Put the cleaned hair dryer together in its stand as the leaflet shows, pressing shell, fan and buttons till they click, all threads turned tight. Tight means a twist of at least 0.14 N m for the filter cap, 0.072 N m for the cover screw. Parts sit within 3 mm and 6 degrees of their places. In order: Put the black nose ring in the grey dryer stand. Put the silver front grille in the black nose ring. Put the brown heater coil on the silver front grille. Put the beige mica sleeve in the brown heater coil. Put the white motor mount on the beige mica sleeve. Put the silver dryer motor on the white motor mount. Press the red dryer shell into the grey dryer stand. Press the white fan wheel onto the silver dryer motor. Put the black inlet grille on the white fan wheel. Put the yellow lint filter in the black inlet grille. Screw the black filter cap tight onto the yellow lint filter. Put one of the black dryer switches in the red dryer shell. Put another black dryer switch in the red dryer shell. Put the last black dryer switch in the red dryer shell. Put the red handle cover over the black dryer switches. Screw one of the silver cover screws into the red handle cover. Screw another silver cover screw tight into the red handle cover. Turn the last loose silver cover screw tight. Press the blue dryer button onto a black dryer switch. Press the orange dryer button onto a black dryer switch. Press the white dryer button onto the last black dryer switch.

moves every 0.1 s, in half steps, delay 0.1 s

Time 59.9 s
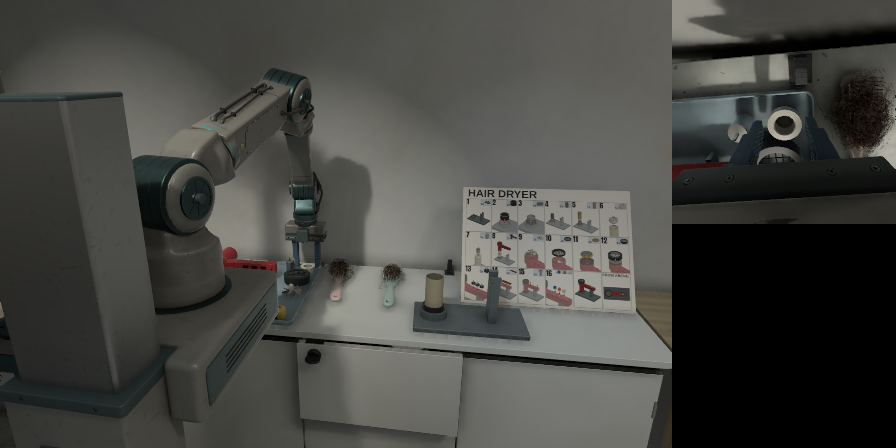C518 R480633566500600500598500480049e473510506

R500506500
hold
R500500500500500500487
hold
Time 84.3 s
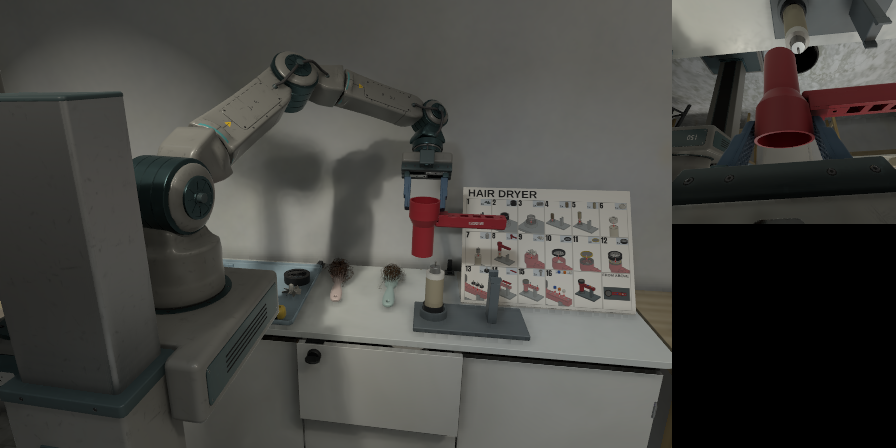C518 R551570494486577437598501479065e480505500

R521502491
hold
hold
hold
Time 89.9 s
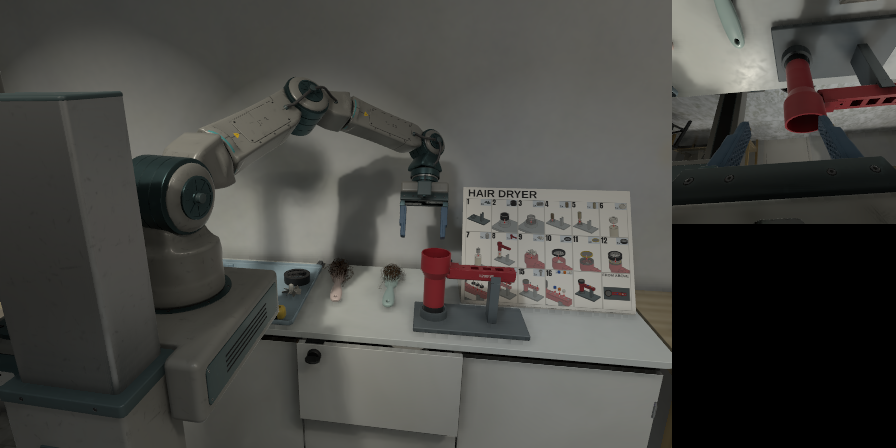C518 R545591508489583446598500479080e477511505

R396532538524500495500e413438515
R398534535524500495460e420444508
R399534533524500495460e426446501
R399538533526500497460e429454499
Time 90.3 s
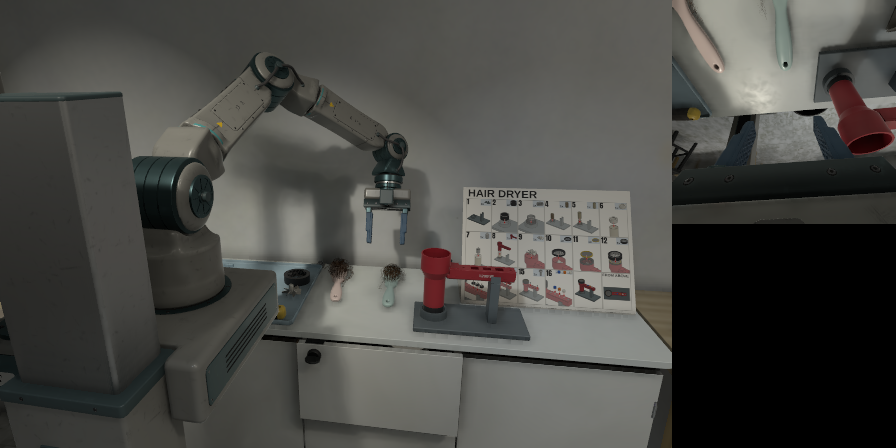C518 R525598516492592461598499480040e460500507

R399538533526500497485
R399540533524500495500
R401540531524500495500
R401542529524500495500
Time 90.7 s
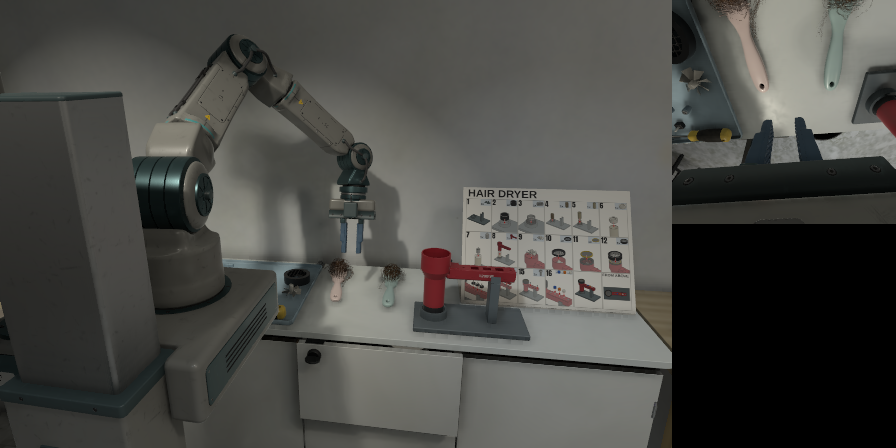C518 R504607522495597477598500480025e447492505

R401544529526500495500
R401546531526500495500e459480491
R405546530524500495500e465486494
R413546527520500495500e474496499
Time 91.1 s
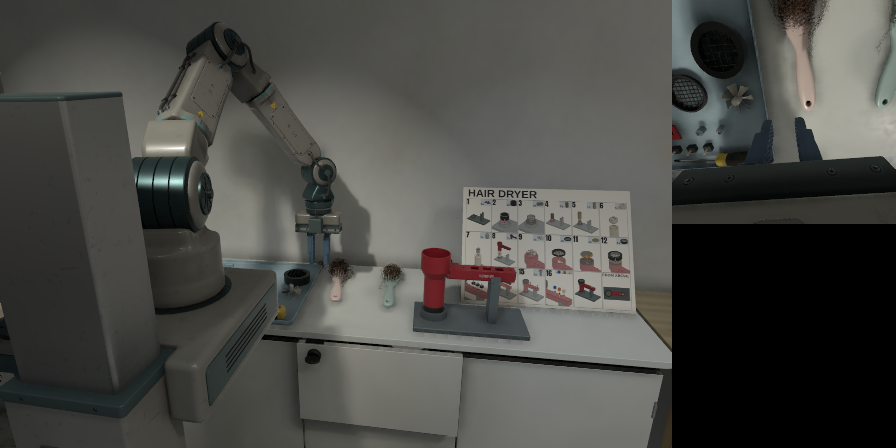C518 R485616528499600494598500480025e439487503

R424544522512500498500e480506505
R440540516e483514510
R455532512502500500500e485514510
R475522507e491512507
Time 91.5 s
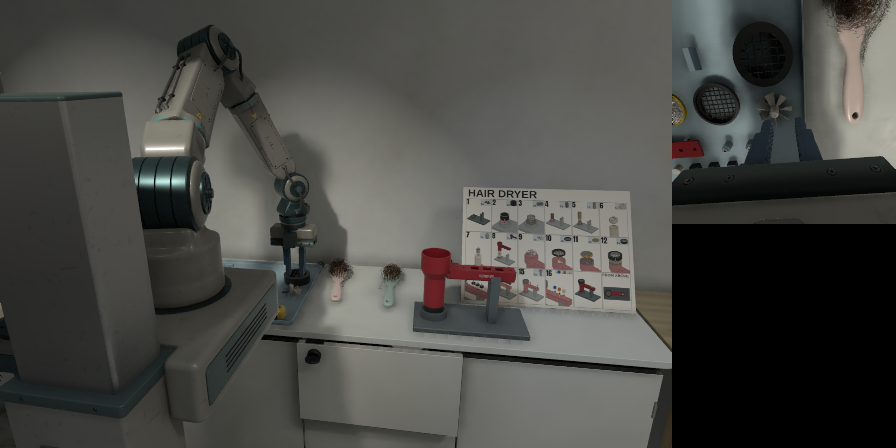C518 R472624532500600499598499479025e435489505

R488510502e496506502
R498502500e500502502
Re502498500
hold
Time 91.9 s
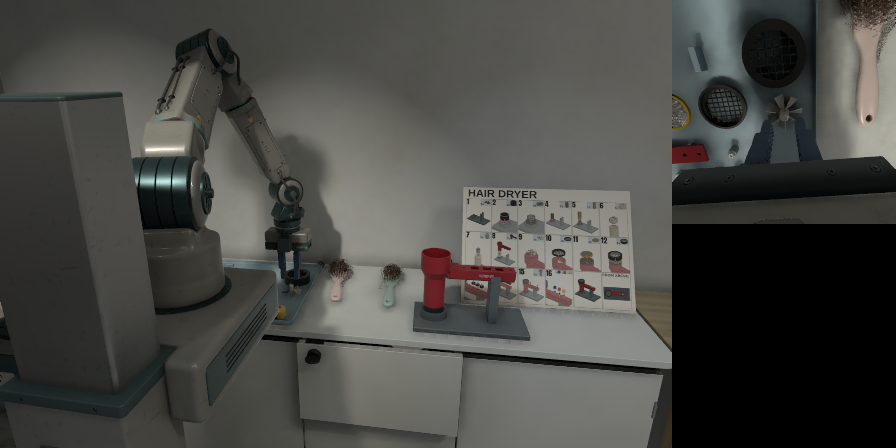C518 R470625532500600500598500480025e434490505

hold
R500518502500500502500
R502536504
R502542502
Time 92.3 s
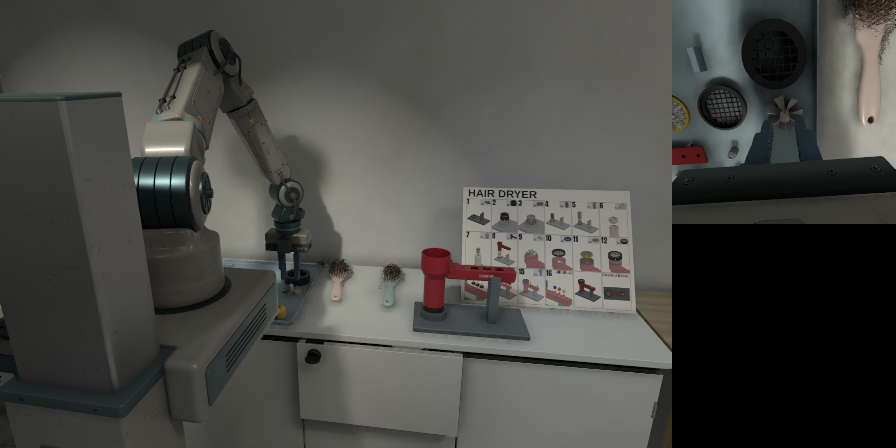C518 R470629532500600500598500479025e436493507

R500532502
R498518500
R500508500
hold
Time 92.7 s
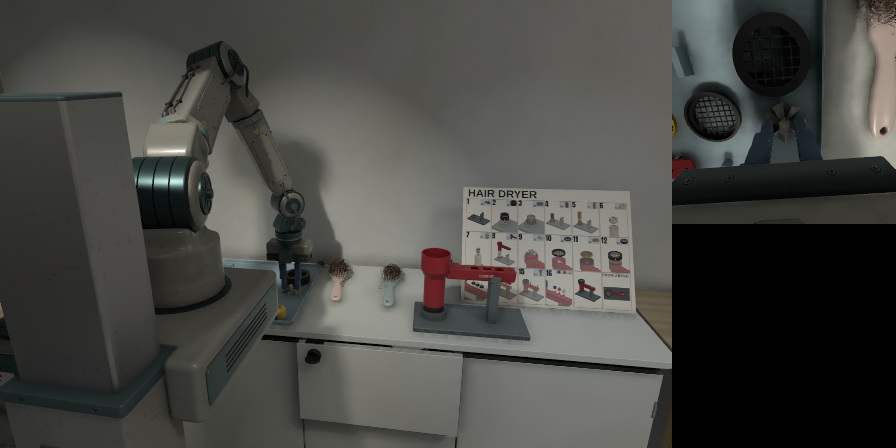C518 R470634533500600500598500480025e438496509

hold
hold
R500500500500500500482
hold
hold
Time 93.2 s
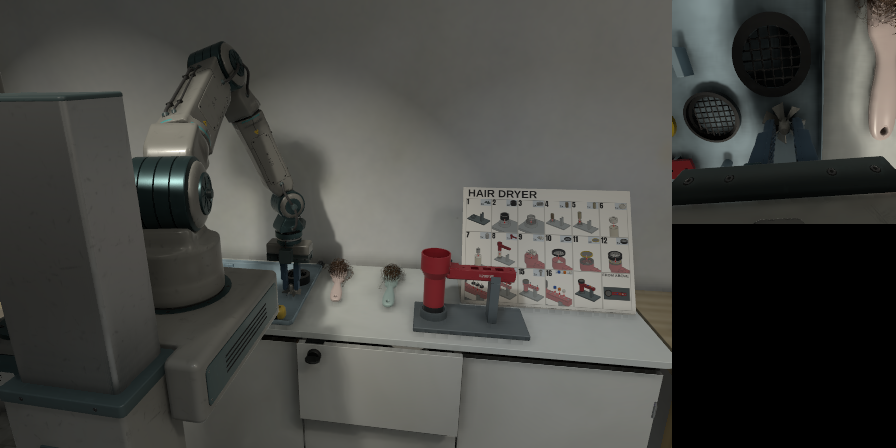C518 R470634533500600500598500479011e438496509

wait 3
R500484500
R504468499
R519450492e492466481
R540442483e503460475
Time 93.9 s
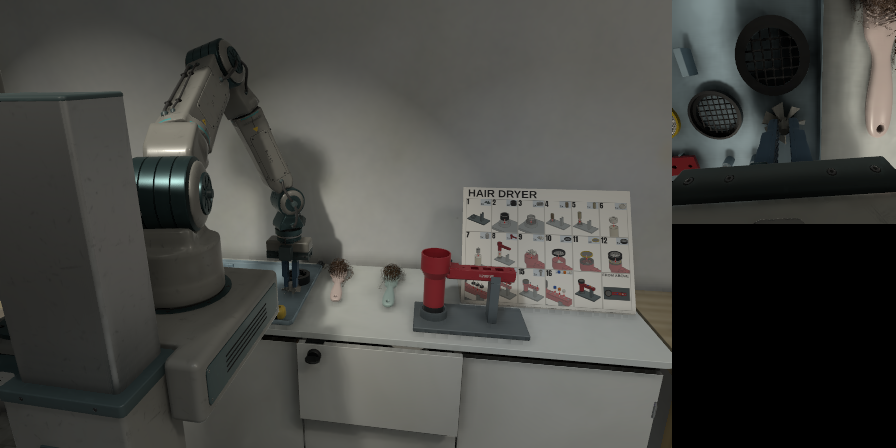C518 R471629532500600500598500480011e437492506

R563434474e520456469
R580432466e532456468
R590432460e538460467
R592434460e540464469
